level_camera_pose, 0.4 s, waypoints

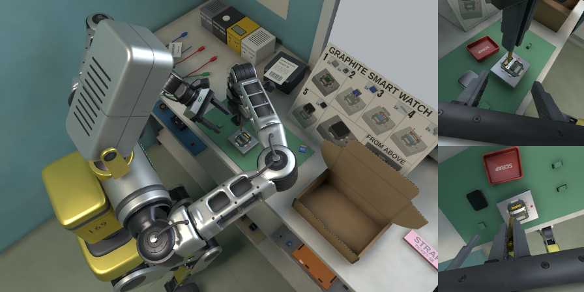R 29 891 611, 0 100 0, 52 0 -85, 8. L -37 913 627, 73 62 -29, -38 0 -93, 70. Base. Camera 1017, -4 86 50, 100 5 0
R507723403500600500552500415008 L491728407573562471462500407070 B500500500

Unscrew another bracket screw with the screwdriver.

R507723403500600500598500483000
